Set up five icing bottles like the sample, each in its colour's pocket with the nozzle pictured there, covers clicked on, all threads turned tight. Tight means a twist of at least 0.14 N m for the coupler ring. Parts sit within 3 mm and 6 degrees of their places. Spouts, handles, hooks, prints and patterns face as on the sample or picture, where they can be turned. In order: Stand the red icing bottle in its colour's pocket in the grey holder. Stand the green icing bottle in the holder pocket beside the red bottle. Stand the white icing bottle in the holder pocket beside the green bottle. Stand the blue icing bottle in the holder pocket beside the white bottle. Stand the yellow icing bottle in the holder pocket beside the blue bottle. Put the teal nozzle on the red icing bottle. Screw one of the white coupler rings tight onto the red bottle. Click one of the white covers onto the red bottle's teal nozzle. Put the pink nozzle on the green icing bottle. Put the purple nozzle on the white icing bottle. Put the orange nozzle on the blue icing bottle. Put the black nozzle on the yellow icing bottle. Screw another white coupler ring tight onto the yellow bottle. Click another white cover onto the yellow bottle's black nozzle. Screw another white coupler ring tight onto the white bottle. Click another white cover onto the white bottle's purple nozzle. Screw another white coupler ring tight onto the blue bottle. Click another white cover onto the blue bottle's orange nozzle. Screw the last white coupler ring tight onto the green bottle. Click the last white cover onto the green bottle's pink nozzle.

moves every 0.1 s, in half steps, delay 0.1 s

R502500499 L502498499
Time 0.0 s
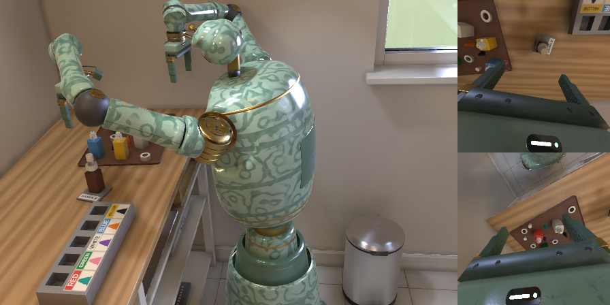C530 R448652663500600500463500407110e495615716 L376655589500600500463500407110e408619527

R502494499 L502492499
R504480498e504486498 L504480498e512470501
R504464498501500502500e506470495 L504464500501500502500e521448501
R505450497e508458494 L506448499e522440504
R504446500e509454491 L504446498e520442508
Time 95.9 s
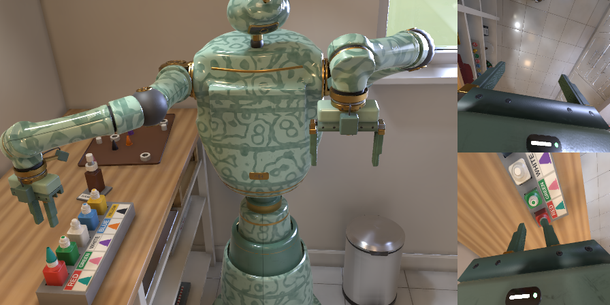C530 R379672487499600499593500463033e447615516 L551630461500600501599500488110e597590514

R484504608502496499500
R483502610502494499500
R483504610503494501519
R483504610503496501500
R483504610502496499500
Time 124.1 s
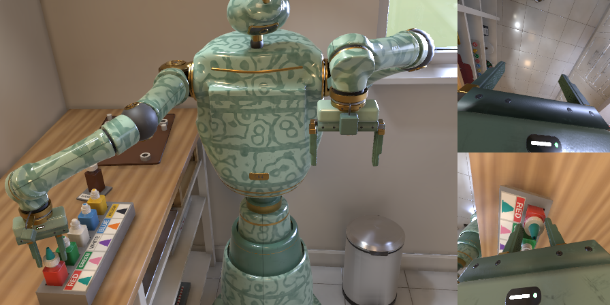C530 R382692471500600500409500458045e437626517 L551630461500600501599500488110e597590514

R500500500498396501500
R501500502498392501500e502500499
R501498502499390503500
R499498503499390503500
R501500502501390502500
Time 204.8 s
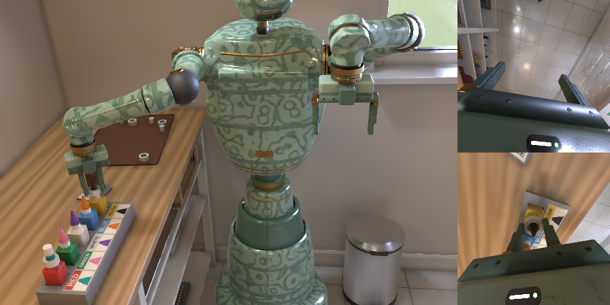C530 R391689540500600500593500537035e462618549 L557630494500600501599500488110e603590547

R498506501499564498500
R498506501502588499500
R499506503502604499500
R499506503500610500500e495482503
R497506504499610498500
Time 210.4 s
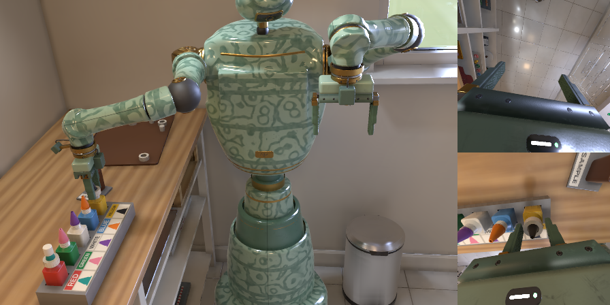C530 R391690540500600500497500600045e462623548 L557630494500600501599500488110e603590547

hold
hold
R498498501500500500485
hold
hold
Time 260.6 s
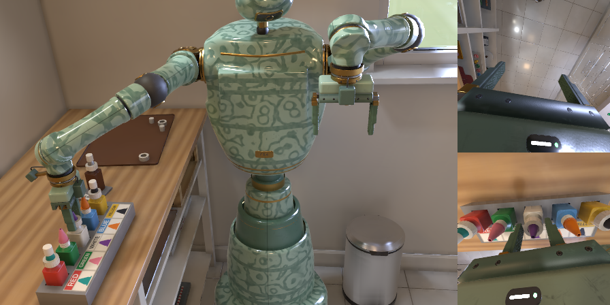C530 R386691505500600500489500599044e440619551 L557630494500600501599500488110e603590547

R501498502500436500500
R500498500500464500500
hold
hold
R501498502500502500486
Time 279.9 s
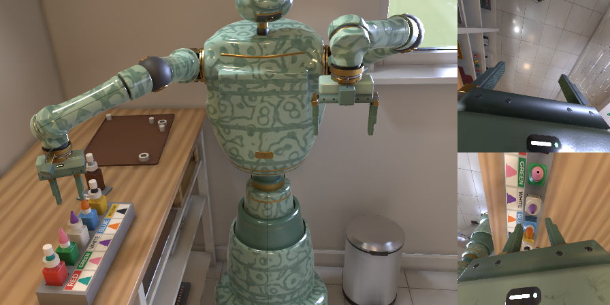C530 R385673514500600500403500477046e445606553 L557630494500600501599500488110e603591547

R487494597500496500500
R485504605
R483508610503498501500
R484508612503496501500
R485508614502496499486e497482508
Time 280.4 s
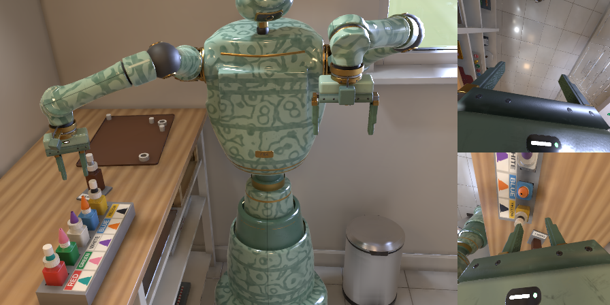C530 R382673539500600500403500475046e451600554 L557630494500600501599500488110e603590547

R484506612500498500500e487482509
R484508612501498502500e481490507
R484508612503496501500
R484510612
R484508612502498499500
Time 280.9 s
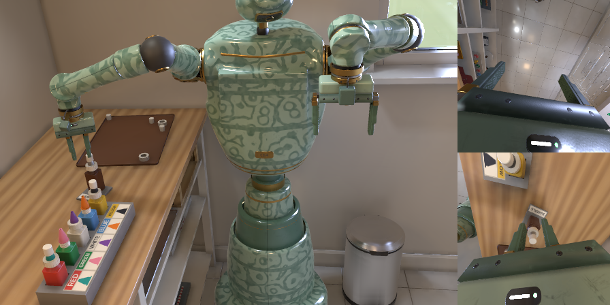C530 R379675569500600499404500472032e447597556 L557630494500600501599500488110e603591547

R484510612501496502500
R484510612501496502500
R484512612
R484512612502498499500e427502529
R484512612502496499500e425502534
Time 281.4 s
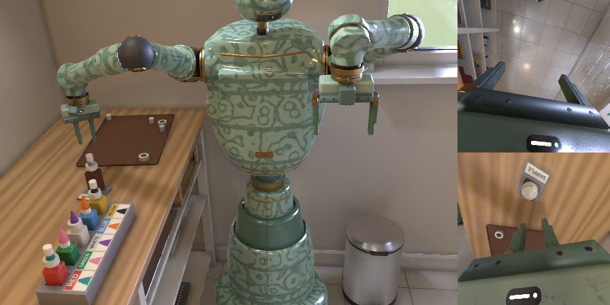C530 R375679602500600499405500469032e429597562 L557630494500600501599500488110e603590547

R484512612
R485514609501496502500
R485514609
R485516609501498502500
R485516609501496502500
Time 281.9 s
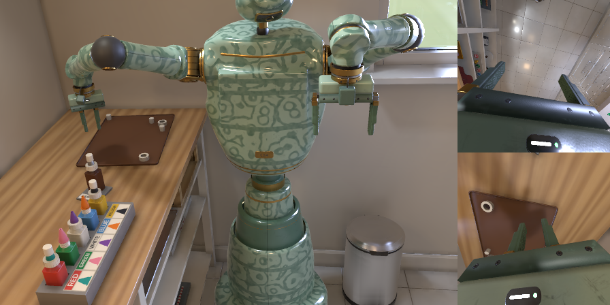C530 R372682629500600499406500466032e412599573 L557630494500600501599500488110e603591547

R485516609
R485516609502498499500
R485518609502496499500
R484520608501496502500
R485520609501498502500
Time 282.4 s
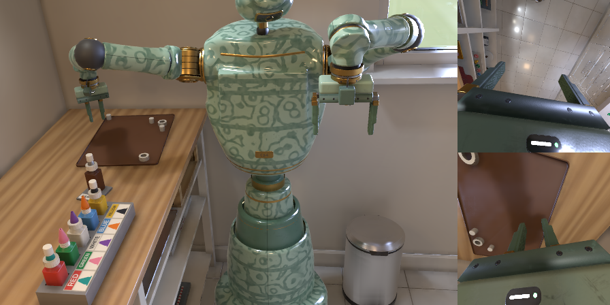C530 R368687659501600499407501463032e393605593 L557630494500600501599500488110e603590547

R484518608501498502500
R484520608501496502500
R483520610
R484520608501498502500
R484520608501496502500
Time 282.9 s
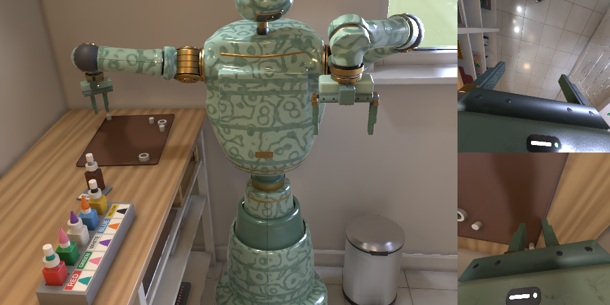C530 R365693689501600499408500460032e383616619 L557630494500600501599500488110e603590547

R483518606
R483518606501498502500
R486522593501498502500
R489526574501498502500
R491526548
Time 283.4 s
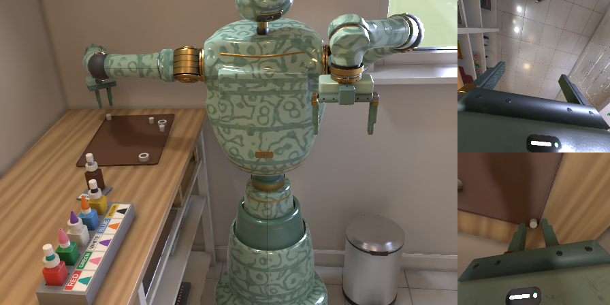C530 R361699718501600499409501457032e385635650 L557630494500600501599500488110e603590547

R492526524
R495522507
R496512502
hold
hold
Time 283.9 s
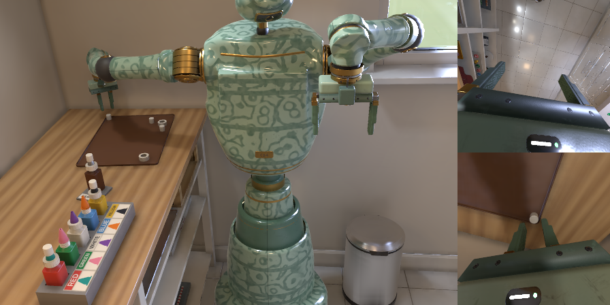C530 R361704721500600500409500458032e387638655 L557630494500600501599500488110e603590547

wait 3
R500500500
hold
hold
R500510500
R500522500
R500532500
R498536501
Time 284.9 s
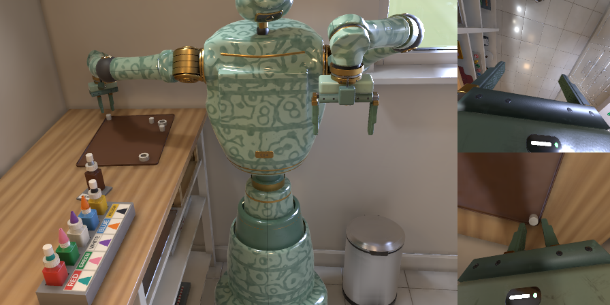C530 R360708721500600500409500458032e388639655 L557630494500600501599500488110e603590547

R500532500
R500522500
R500510500
R501502502
hold
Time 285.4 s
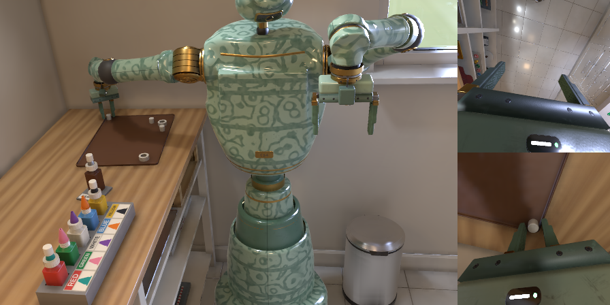C530 R360714721500600500410500457032e388641656 L557630494500600501599500488110e603590547

hold
R500500500500500500468
hold
hold
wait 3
R500486500
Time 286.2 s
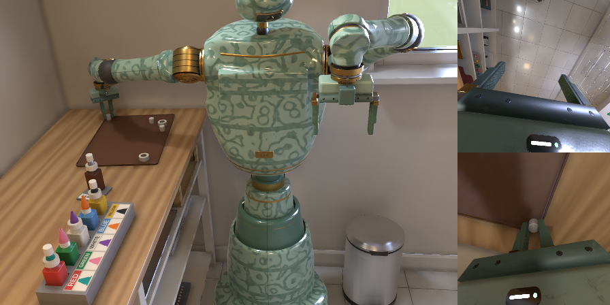C530 R360714721500600500410500457020e388641657 L557630494500600501599500488110e603590547

R502470495
R503452480500496500500
R506442461500494500500
R510450436500492500500
R512466415499490498500
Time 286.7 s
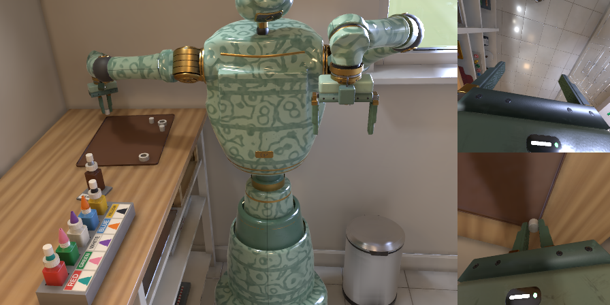C530 R361703715499600500411500455020e384632645 L557630494500600501599500488110e603590547

R514472402499486498500
R514474398499486498500
R515476395499486498500
R514476393499486498500
R516476392499486498500
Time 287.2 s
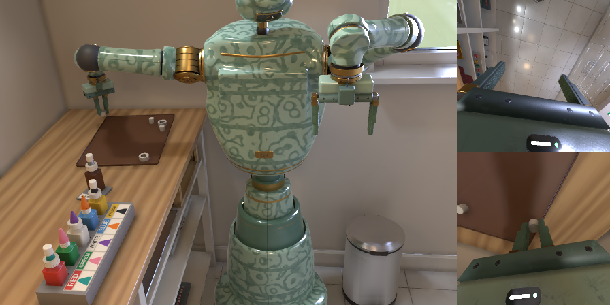C530 R364696691499600500416499445020e382617625 L557630494500600501599500488110e603590547

R515474395499486498500
R515474395499486498500
R515476395499486498500
R515476395499486498500
R515476395499486498500
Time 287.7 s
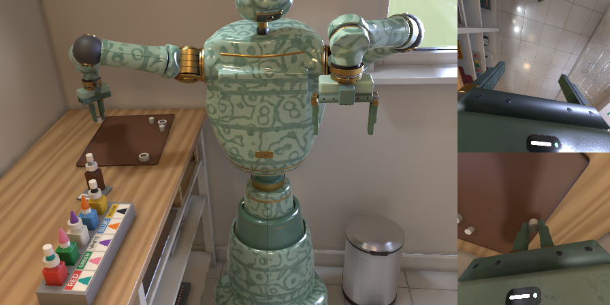C530 R368689659499600500425500434020e393602595 L557630494500600501599500488110e603590547

R514478393499486498500
R514478393499486498500
R515480395499486498500
R515480395500486500500
R514480393498484501500
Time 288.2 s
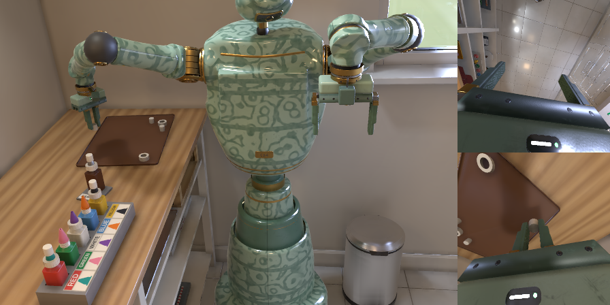C530 R371684633500600500433500425020e407597578 L557630494500600501599500488110e603590547

R514482393497486499500
R514482393499486498500
R515484395500486500500e573484467
R515484395500486500500e568486474
R513484396497486499500e564492476
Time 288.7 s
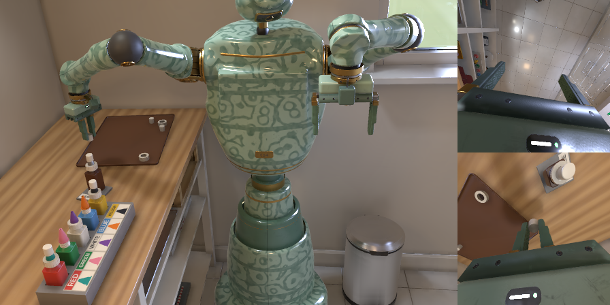C530 R375679604500600501444501417020e428593565 L557630494500600501599500488110e603590547

R514486393497486499500
R514488393497486499500
R514488393500486500500
R515488395500486500500
R514490398497486499500
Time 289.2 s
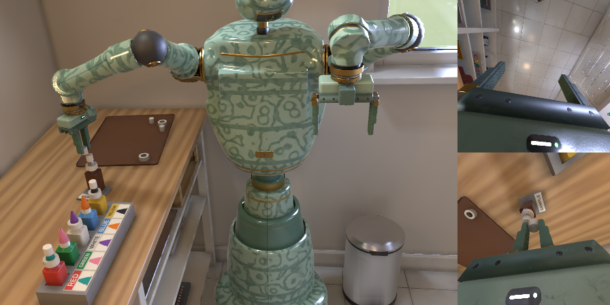C530 R378676575500600501456501410020e444594558 L557630494500600501599500488110e603590547

R513490396497486499500
R514492393498486501500e520506494
R514492393498486501500
R514490393497486499500
R515490395499486498500
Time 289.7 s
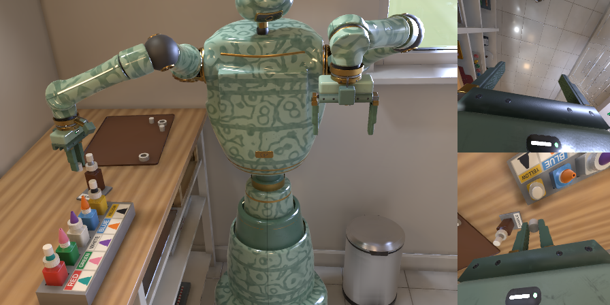C530 R381673546500600501468500405020e450596556 L557630494500600501599500488110e603590547

R513490396499486498500
R512490397497486499500
R513492403498488501500
R511494413498490501500
R508504433497490499500
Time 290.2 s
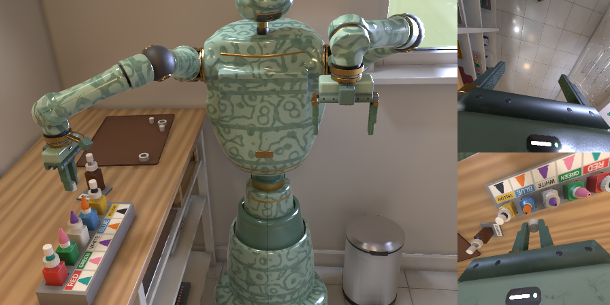C530 R385671515500600501481501402020e444605554 L557630494500600501599500488110e603590547

R505516453497492499500
R501522472
R501524488e490512498
R499516498
hold
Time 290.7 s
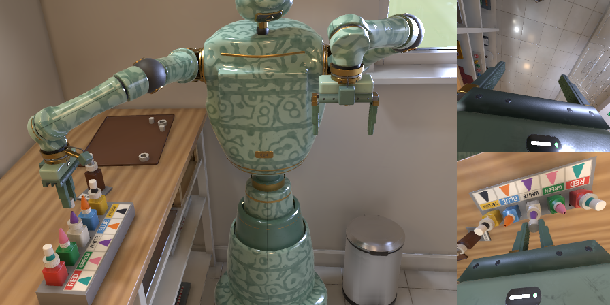C530 R386675505500600500485500401020e440610553 L557630494500600501599500488110e603591547

R499500503
hold
hold
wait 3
R501508502
R501516502
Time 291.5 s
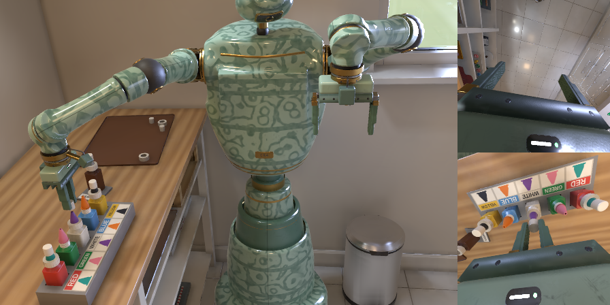C530 R386676505500600500485500401020e440610553 L557630494500600501599500488110e603591547

R501520502
R500520500
R500520500
R500520500
R501518502
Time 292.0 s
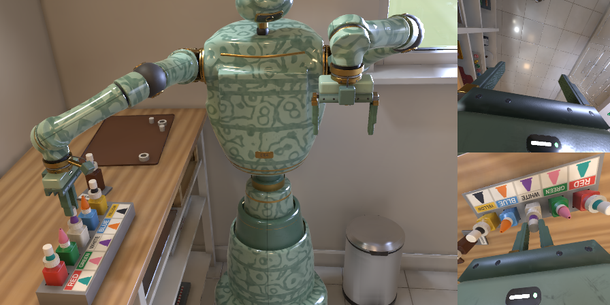C530 R386681505500600500485500401020e440613552 L557630494500600501599500488110e603591547

R501514502
R501522502
R500526500
R500528500
R501524502
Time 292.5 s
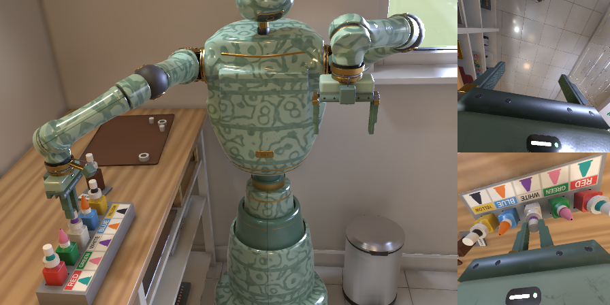C530 R386683505499600499485499401020e440614552 L558630495500600500599500488110e603591547

R501516502
R500504500
R500496500
R501488502
R501486502
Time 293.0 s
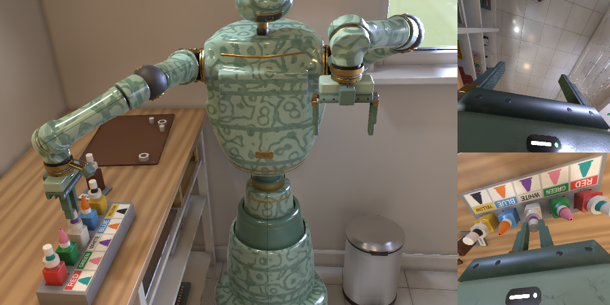C530 R386683505500600500486500401020e440614552 L557630494500600501599500488110e603591547

hold
hold
hold
hold
hold
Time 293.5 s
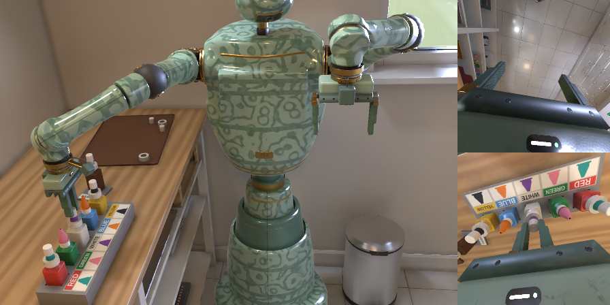C530 R386682505500600500485500401020e440613552 L557630494500600501599500488110e603591547

hold
R501502502
R501508502
R501508502
R500502500500500500513
hold
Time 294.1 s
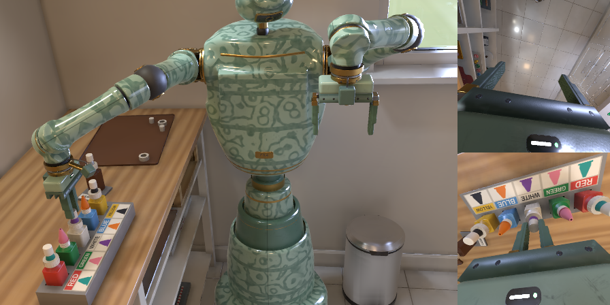C530 R386683505500600500486500401031e440614552 L557630494500600501599500488110e603591547

hold
hold
R499500503
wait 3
R501484502
R500468504
